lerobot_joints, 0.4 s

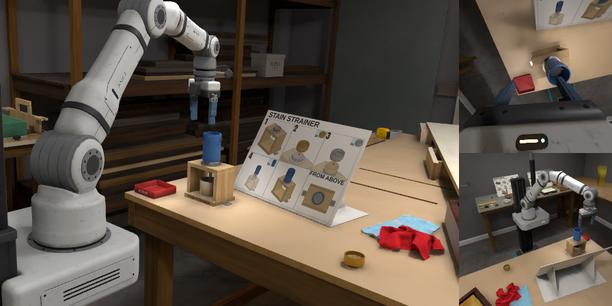R joints -17 37 69 0 73 -150, 671 185 250, 0 0 -100, -23 -97 0, 88. Torso joints 499. Camera -486 -833 506, 77 60 -23, 62 -78 5
{"j1.pos": -16.8, "j2.pos": 37.4, "j3.pos": 69.3, "j4.pos": 0.1, "j5.pos": 73.4, "j6.pos": -149.9, "grip.pos": 80, "t1.pos": 498.8}

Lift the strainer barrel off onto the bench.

{"j1.pos": -13.2, "j2.pos": 34.1, "j3.pos": 76.6, "j4.pos": -0.5, "j5.pos": 69.7, "j6.pos": -153.8, "grip.pos": 80, "t1.pos": 498.8}
